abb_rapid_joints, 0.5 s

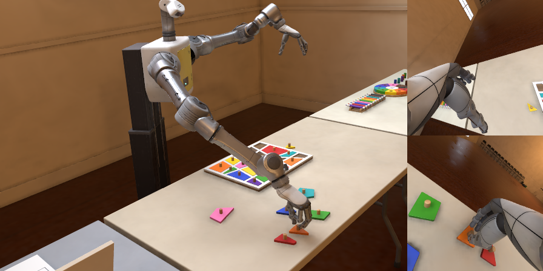R joints 46 64 -81 59 53 -27 67, 696 -650 39, 0 0 -100, 87 -50 0, 15, tips 16 35 134, 25 67 135, 7 65 135, -11 44 71. L joints 68 70 -41 124 69 -92 64, 625 264 477, 0 0 -100, -100 0 0, 104, tips 9 10 133, 25 -112 135, 7 -113 135, -11 -113 131. Torso joints 762. Base. Camera 740 -1994 892, -25 90 -35, 97 24 -7
T_ROB_R: MoveAbsJ [46.3,63.7,-80.8,58.5,52.8,-26.7,66.6], vmax, fine, tool0;
T_ROB_R: g_MoveTo 15.4;
T_ROB_R: Set_thumb [16.0,34.7,134.0];
T_ROB_R: Set_index [25.2,67.3,135.2];
T_ROB_R: Set_middle [6.5,65.3,135.3];
T_ROB_R: Set_ring [-10.6,43.5,71.3];
T_ROB_L: MoveAbsJ [68.4,70.4,-41.3,123.7,69.0,-91.9,64.1], vmax, fine, tool0;
T_ROB_L: g_MoveTo 103.7;
T_ROB_L: Set_thumb [8.8,9.9,133.1];
T_ROB_L: Set_index [24.9,-112.5,134.8];
T_ROB_L: Set_middle [6.5,-112.6,135.3];
T_ROB_L: Set_ring [-11.4,-113.2,131.3];
Set_torso [762.4];
Set_base [0.0,0.0,0.0];

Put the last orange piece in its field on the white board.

T_ROB_R: MoveAbsJ [46.6,61.7,-83.0,55.4,53.1,-24.6,67.3], vmax, fine, tool0;
T_ROB_R: g_MoveTo 2.2;
T_ROB_R: Set_thumb [16.9,38.8,134.1];
T_ROB_R: Set_index [25.2,59.0,135.3];
T_ROB_R: Set_middle [6.6,57.1,135.4];
T_ROB_R: Set_ring [-10.6,43.7,71.8];
T_ROB_L: MoveAbsJ [68.3,70.3,-41.3,123.8,68.9,-91.8,64.1], vmax, fine, tool0;
Set_torso [763.2];
